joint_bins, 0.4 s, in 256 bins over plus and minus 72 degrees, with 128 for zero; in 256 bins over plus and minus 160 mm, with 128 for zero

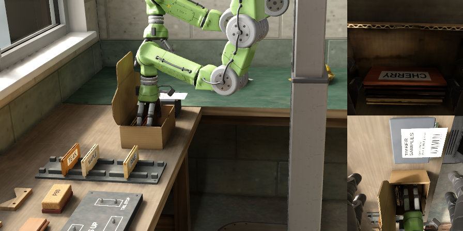R joints 2 -30 82 62 79 -151 -112, 447 -146 215, 0 25 -97, -100 0 0, 126, tips 18 -74 147, 18 74 147, -18 74 147, -18 -74 147. L joints -21 -3 12 97 133 128 64, 431 72 53, 6 0 -100, 0 100 0, 126, tips 18 83 142, 18 -82 142, -18 -77 144, -18 76 145. Torso joints 759. Base. Camera -35 1810 745, 20 -92 -35, -98 -19 -5

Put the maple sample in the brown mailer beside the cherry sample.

128 128 128 128 128 128 128 255 128 128 128 128 128 128 128 128 128 128 128 128 130 122 147 132 104 161 102 255 128 128 128 128 128 128 128 125 126 128 130 128 128 128 128 128
